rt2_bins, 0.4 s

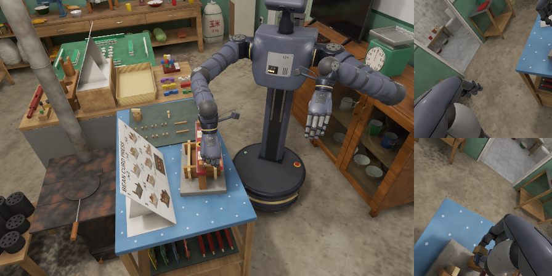R 713 -116 179, -16 -8 -98, 88 44 -18, 2, tips 15 35 124, 16 59 125, 7 45 63, -10 43 56, -22 42 51. L 520 200 297, 0 0 -100, -100 0 0, 96, tips 15 12 123, 21 -106 124, 4 -106 125, -13 -107 122, -28 -104 102. Base. Camera 1402 176 957, -68 -32 -65, -38 92 -5

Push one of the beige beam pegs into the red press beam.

0 130 121 125 132 123 133 255 128 128 128 128 128 128 128 128 128 128 128 128 128 128 128 128 128 128 128 128 128 0 128 128 128 128 128 128 128 128 128 128 128 128 128 128 128 128 128 128
